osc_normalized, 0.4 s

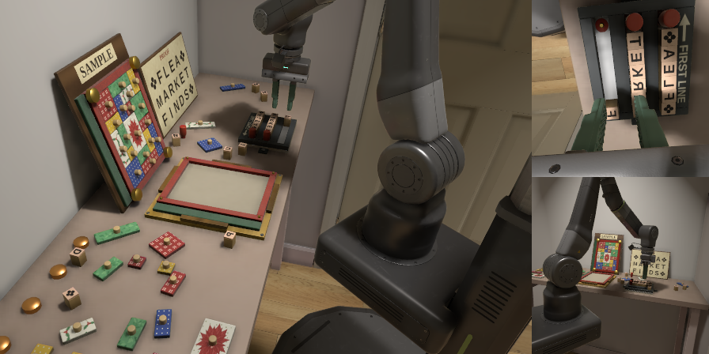R 478 -57 84, 0 0 -100, 81 59 0, 27. Camera -216 677 575, 57 -58 -58, -67 -74 7

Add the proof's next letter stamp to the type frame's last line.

[-0.088, 0.530, 0.022, -0.010, -0.003, -0.060, 0.50]
